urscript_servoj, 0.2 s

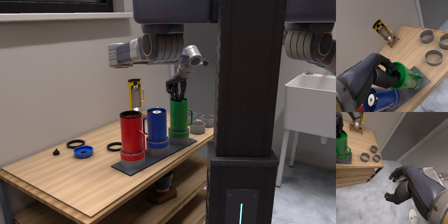R joints 54 67 -63 115 57 -91 30, 476 -185 361, 0 0 -100, 96 28 0, 43, tips 15 17 124, 24 76 125, 6 76 125, -10 40 66, -22 39 59. L joints 33 77 -95 95 41 -94 103, 531 175 235, -2 0 -100, -76 -65 2, 15, tips 15 -32 124, 24 -61 126, 7 -61 125, -10 -40 66, -21 -39 60. Torso joints 669. Base. Camera -827 140 615, 95 6 -31, 6 -100 -1
servoj([0.9342, 1.1721, -1.1079, 1.9994, 0.9906, -1.5865, 0.5157]) # right
rq_move(140) # right
set_thumb([0.015, 0.017, 0.124]) # right
set_index([0.024, 0.076, 0.125]) # right
set_middle([0.006, 0.076, 0.125]) # right
set_ring([-0.010, 0.040, 0.066]) # right
set_little([-0.022, 0.039, 0.059]) # right
servoj([0.5838, 1.3410, -1.6665, 1.6523, 0.7183, -1.6475, 1.7940]) # left
rq_move(216) # left
set_thumb([0.015, -0.032, 0.124]) # left
set_index([0.024, -0.061, 0.126]) # left
set_middle([0.007, -0.061, 0.125]) # left
set_ring([-0.010, -0.040, 0.066]) # left
set_little([-0.021, -0.039, 0.060]) # left
set_torso([0.669])
set_base([0.000, 0.000, 0.0000])

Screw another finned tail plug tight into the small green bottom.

rq_move(139) # right
set_thumb([0.015, 0.018, 0.124]) # right
set_middle([0.006, 0.075, 0.125]) # right
set_ring([-0.010, 0.040, 0.065]) # right
set_little([-0.021, 0.039, 0.060]) # right
rq_move(236) # left
set_thumb([0.015, -0.035, 0.124]) # left
set_index([0.024, -0.055, 0.125]) # left
set_middle([0.007, -0.059, 0.125]) # left
set_little([-0.022, -0.039, 0.059]) # left
set_base([0.000, 0.000, 0.0004])
